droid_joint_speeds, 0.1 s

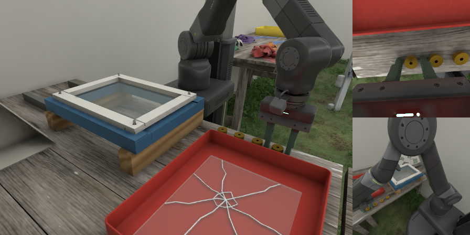R joints -61 48 80 0 52 61, 381 441 15, 0 0 -100, -1 -100 0, 39. Torso joints 413. Base. Camera 904 496 336, -73 -51 -46, -58 82 1

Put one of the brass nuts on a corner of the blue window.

[-0.02, 0.00, 0.00, -0.11, 0.03, 0.09, 1.00, 0.000, 0.000, 0.000, 0.00]
